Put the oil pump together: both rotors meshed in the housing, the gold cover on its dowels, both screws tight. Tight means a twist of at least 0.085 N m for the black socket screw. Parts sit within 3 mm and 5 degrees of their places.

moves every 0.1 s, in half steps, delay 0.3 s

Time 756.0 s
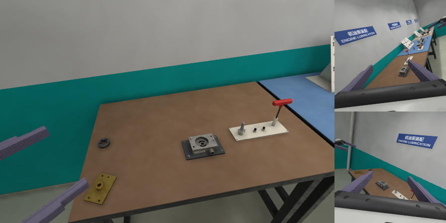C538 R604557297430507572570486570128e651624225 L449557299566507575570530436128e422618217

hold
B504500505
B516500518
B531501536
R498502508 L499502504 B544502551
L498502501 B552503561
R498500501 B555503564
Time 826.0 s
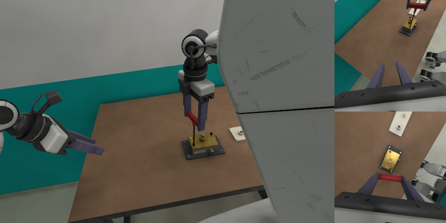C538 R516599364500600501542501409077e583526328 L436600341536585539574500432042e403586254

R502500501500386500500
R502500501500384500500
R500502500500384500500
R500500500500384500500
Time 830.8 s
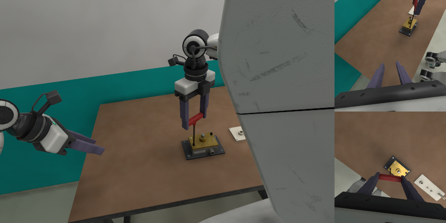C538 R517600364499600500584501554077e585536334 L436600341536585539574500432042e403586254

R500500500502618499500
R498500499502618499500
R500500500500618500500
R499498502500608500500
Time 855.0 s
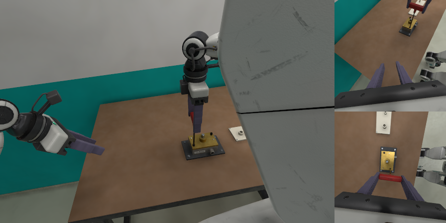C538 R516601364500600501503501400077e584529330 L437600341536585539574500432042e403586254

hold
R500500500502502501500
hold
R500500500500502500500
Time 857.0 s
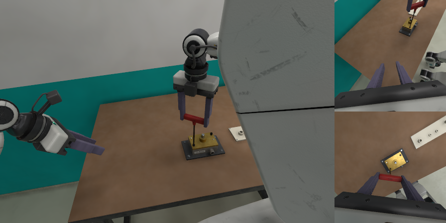C538 R516600364499600500587501450077e585533332 L436600341536585539574500432042e403586254

hold
hold
R500500500500548500500
R500500500500590500500
R498500499500580500500
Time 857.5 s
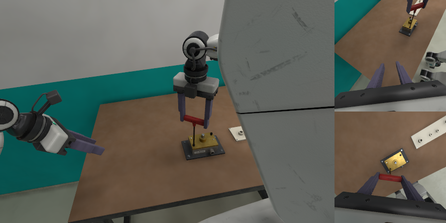C538 R517601364499600500587501450077e585534332 L436600341536585539574500432042e403586254

R498500499500554500500
R500500500502536501500
R500500500502526501500
hold
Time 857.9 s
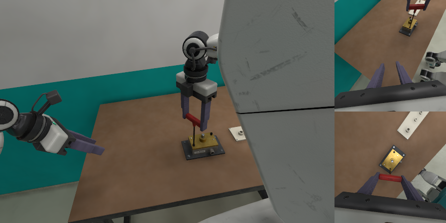C538 R517601364499600500560500420077e585532331 L436600341536585539574500432042e403586254

hold
R500500500500504500500
hold
hold
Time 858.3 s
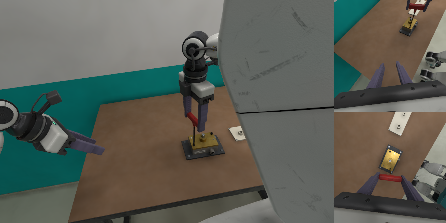C538 R516601364500600500541500409077e584531331 L436600341536585539574500432042e403586254

R500498500502494501500
R500494500502486501500
R500482500500488500500
R501466502500490500500
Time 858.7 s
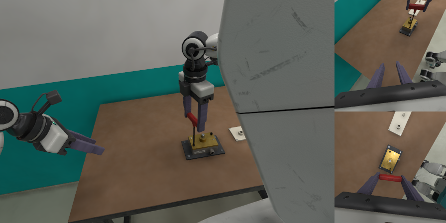C538 R516601364500600500540500408077e584531331 L436600341536585539574500432042e403586254

R503458503500470500500
R507458504500444500500
R511466507500418500500
R514478508500400500500
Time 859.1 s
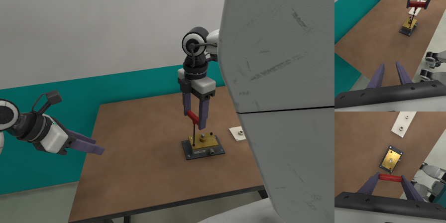C538 R517597364500600501548501412077e584530330 L436600341536585539574500432042e403586254

R514488510500394500500
R514492510500392500500
R514494510500392500500e509508504
R516496510500392500500
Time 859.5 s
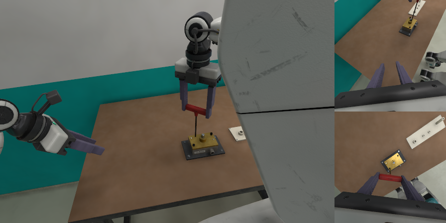C538 R519590365499600500588501453077e586530331 L436600341536585539574500432042e403586254

R516496510500392500500
R514498510500392500500
R514498510500392500500
R514498508500392500500
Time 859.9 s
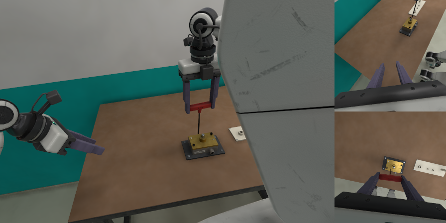C538 R521588367499600499598501522077e588533332 L436600341536585539574500432042e403586254

R516500508500392500500
R516500510500390500500
R514500510500390500500
R514502508501392498500
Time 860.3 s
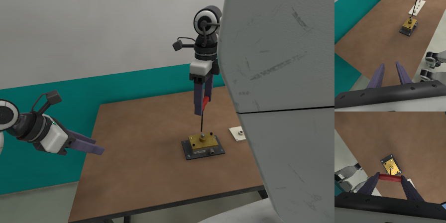C538 R525588369500600499541501591077e589536334 L436600341536585539574500432042e403586254

R514502510500392500500
R514502510500392500500e510502501
R516502510500392500500e512504501
R516502508500392500500
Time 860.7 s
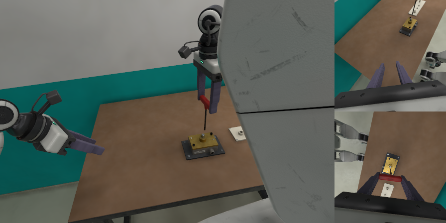C538 R528588371500600499471501596077e591539335 L436600341536585539574500432042e403586254

R514504510501390498500
R514504510501390498500
R514506510500392500500
R514510510500396500500
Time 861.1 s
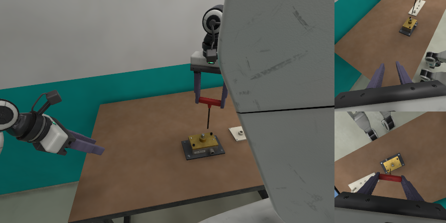C538 R531588373500600500410500544077e594541336 L436600341536585539574500432042e403586254

R513518507500406500500
R511528507501424498500
R505534503500456500500
R501534502
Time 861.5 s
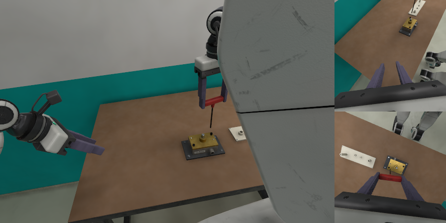C538 R535590376500600501410500456077e596544337 L437600341536585539574500432042e403586254

R500520500500498500500
hold
hold
R500500500
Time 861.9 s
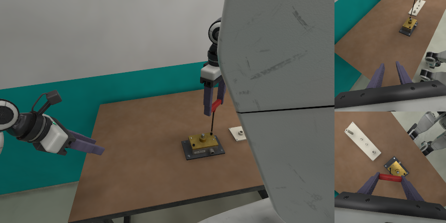C538 R536597377500600501432501426077e598548338 L436600341536585539574500432042e403586254

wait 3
R500502500
R500504500
hold
R500500500500498500500
hold
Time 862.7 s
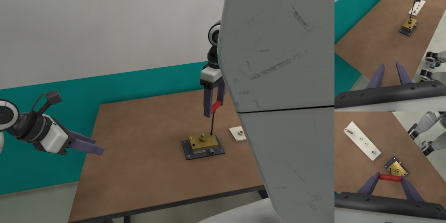C538 R536598377500600501432501426077e598549338 L436600341536585539574500432042e403586254

hold
R500506500
R500510500
R499508502
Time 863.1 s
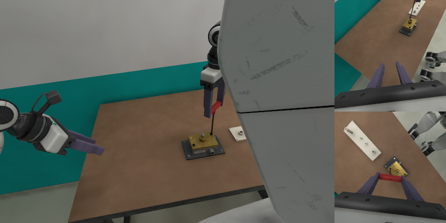C538 R536598377500600501433501426077e598549338 L436600341536585539574500432042e403586254

hold
hold
hold
R500502500500550500500
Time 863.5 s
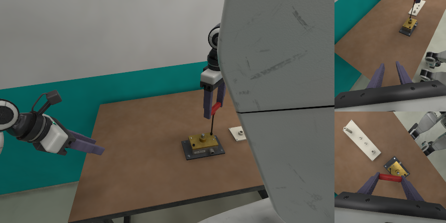C538 R536600377500600500433500426077e599550338 L436600341536585539574500432042e403586254

R500502500500600500500e503492497
R500502500500616500500
R499502502500618500500
R499502502500618500500
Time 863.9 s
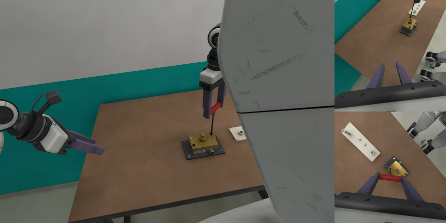C538 R536600377500600500423501437077e598549338 L436600341536585539574500432042e403586254

R502502501500618500500
R502502501500618500500e503490497
R502502501500618500500
R500502500500618500500
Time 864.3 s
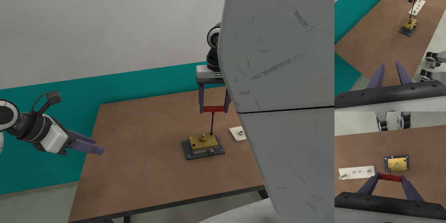C538 R536600377501600500402501520077e598548338 L436600341536585539574500432042e403586254

R500500500500618500500
R500500500500618500500
R500500500502618501500
R500502500502618501500e505486495
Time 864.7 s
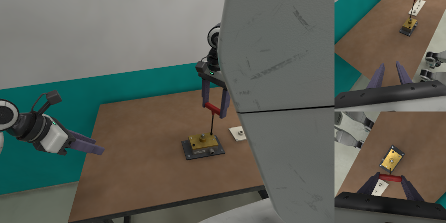C538 R536600377501600499454501589077e598546338 L436600341536585539574500432042e403586254

R500502500500618500500
R499502502500618500500
R500502500500618500500
R500502500502618501500
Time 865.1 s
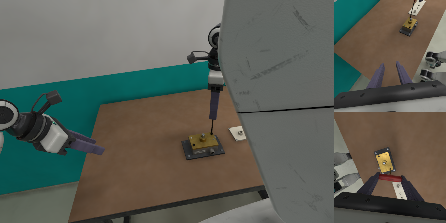C538 R537600377500600499541501591077e599544337 L436600341536585539574500432042e403586254

R500500500502616501500
R499500502500618500500e500482494
R500500500500618500500
R500502500502618499500
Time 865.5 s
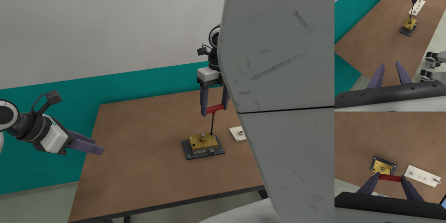C538 R537600377499600499597501526077e599542336 L436600341536585539574500432042e403586254

R500502500501618498500
R499500502500618500500
R499500502500608500500
R500494500501560498500
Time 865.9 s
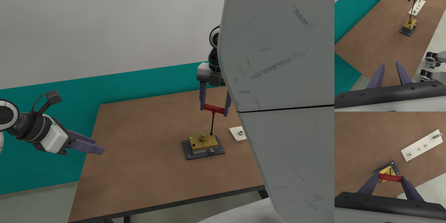C538 R536600376499600500581501441077e599538335 L436600341536585539574500432042e403586254

R500486500501502498500
R500486500500444500500
R500494500502404501500
R502500501500388500500
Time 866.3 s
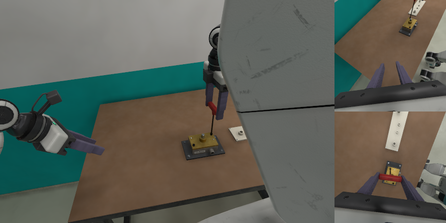C538 R536600377499600500523500403077e599536334 L436600341536585539574500432042e403586254

R502500501500386500500
R500500500500384500500e499508502
R500502500500384500500
R500500500500384500500
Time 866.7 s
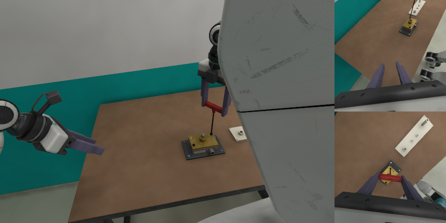C538 R537598377500600500574500433077e599538335 L436600341536585539574500432042e403586254

R499500502500384500500
R499500502500384500500
R500500500500384500500
R500500500500384500500
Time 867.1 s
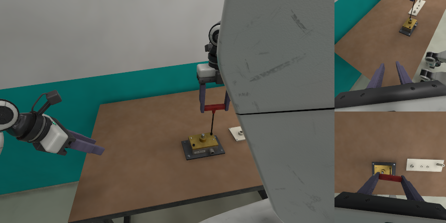C538 R537598377500600499599500514077e599540336 L436600341536585539574500432042e403586254

R500500500500384500500
R500500500500384500500
R500500500500384500500e499502502
R500500500500384500500
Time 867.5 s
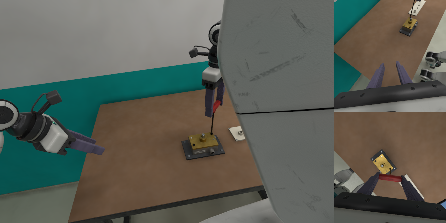C538 R537598377500600500552500585077e598543337 L436600341536585539574500432042e403586254

R498500499500384500500
R498500499498382499500
R500500500500382500500
R500500500500384500500
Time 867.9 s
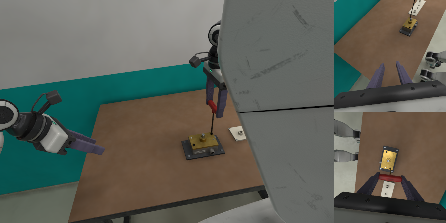C538 R537598377500600500468500595077e598545337 L437600341536585539574500432042e403586254

R500500500500384500500
R498500499500384500500
R500500500501384498500
R500500500501384498500
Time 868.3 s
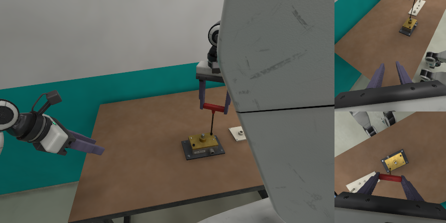C538 R536598377500600500406500535077e598547338 L436600341536585539574500432042e403586254

R500500500500392500500
R501502498500432500500
R500506500500476500500
R500508500e502496499
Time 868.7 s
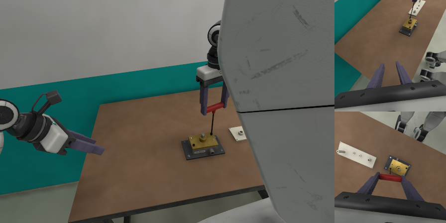C538 R536598377501600500413501450077e598549338 L436600341536585539574500432042e403586254

R500508500
R500504500500500500500
hold
hold
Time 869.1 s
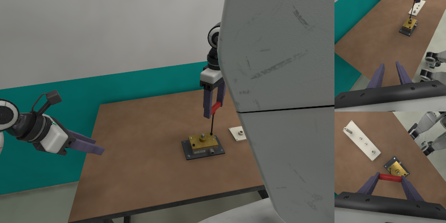C538 R536599377500600500432501426077e598549338 L436600341536585539574500432042e403586254

R500502500500550500500
R500502500500598500500
R500502500500616500500
R499502502500618500500
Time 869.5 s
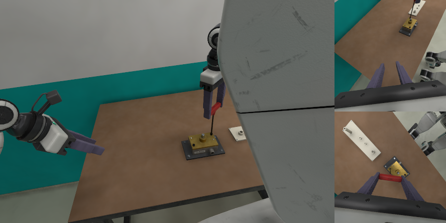C538 R536600377500600500432501426077e598549338 L436600341536585539574500432042e403586254

R499502502500618500500
R500502500500618500500
R502502501502618501500
R502502501502618501500e503486497
